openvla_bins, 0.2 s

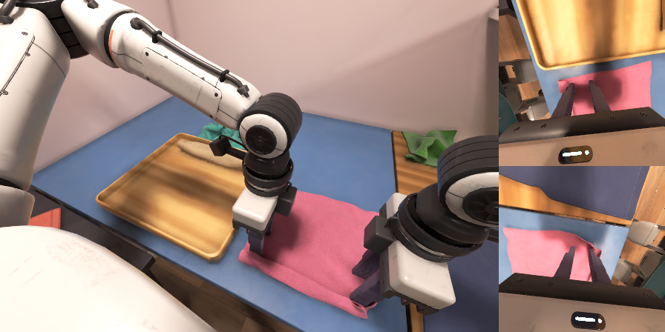R 189 201 350, -5 73 68, -42 60 -68, 34. L 23 146 413, -1 75 66, 43 -60 68, 36. Base. Head 32 42. Camera 398, 0 -74 -67

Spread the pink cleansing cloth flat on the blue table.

127 130 125 128 128 128 88 126 130 125 127 128 128 91 128 128 128 128 128
